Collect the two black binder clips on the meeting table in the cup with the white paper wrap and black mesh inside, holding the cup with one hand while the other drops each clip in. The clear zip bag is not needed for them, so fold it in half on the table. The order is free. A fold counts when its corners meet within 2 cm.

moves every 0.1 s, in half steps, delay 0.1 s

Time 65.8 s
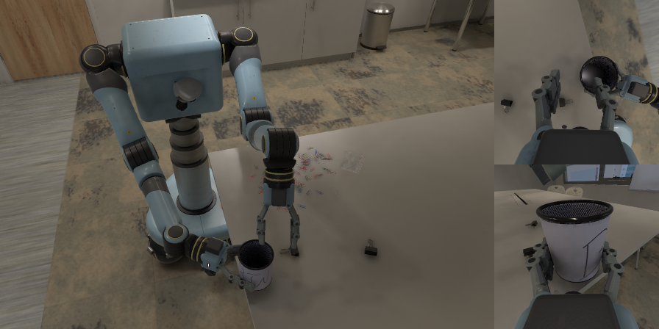C542 R506703378593509465465500406078e416685467 L516676380500587451400501503058e505663477

L517506498502462497500
L518508501500460496500
L519510504499460497500
L518512505501460498500
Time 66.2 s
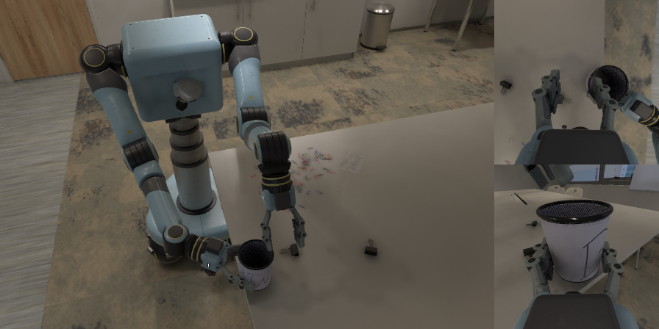C542 R506703378593509465465500406078e416685467 L520678380515588454403503476058e503662477

L517516510501460498500
L514518515502460497500
L515524522502462497500
L514528529502462497500
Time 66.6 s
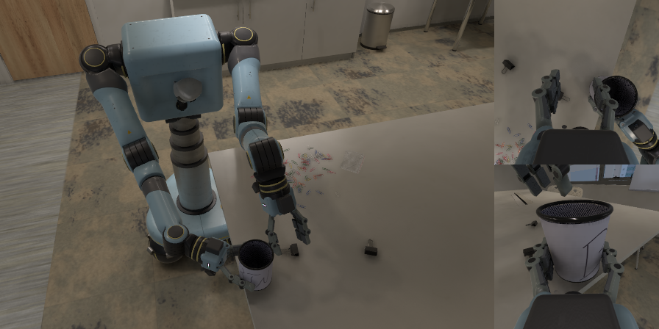C542 R506703378593509465465500406078e416685467 L524681381528588461414505449058e500662477

L513534533501460498500
L511534534501460498500
L512534535502460497500
L512532535502462497500
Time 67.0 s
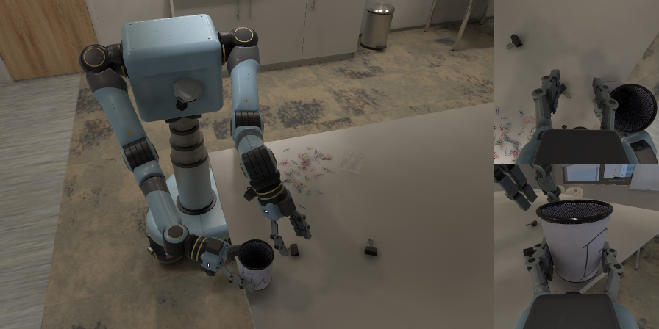C542 R506703378593509466465500406078e416685467 L527688387538588471431506428058e498667478

L512534535502462497500
L511534534502460497500
L510534535502460497500
L510534535501460498500
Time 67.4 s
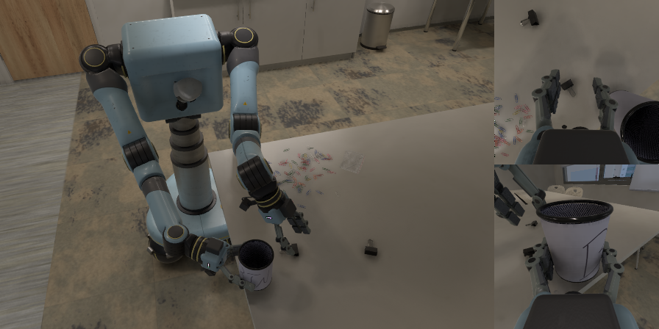C542 R506703378593509465465500406078e416685467 L529695394547587483453508412058e496670479

L511534536501460498500
L509526528501470498500
L503514515501484498500
hold
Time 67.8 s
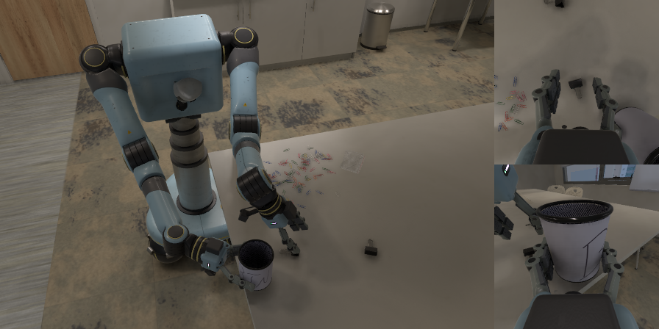C542 R506703378593509465465500406078e416685467 L532702401550586497478509403058e497671480

L500496500
hold
hold
hold
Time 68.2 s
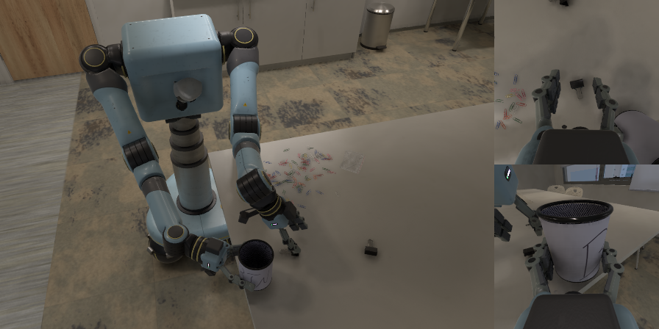C542 R506703378593509465465500406078e416685467 L532702401551586498480509402058e497671479

L503526502
L505552503
L504560505
L502544504
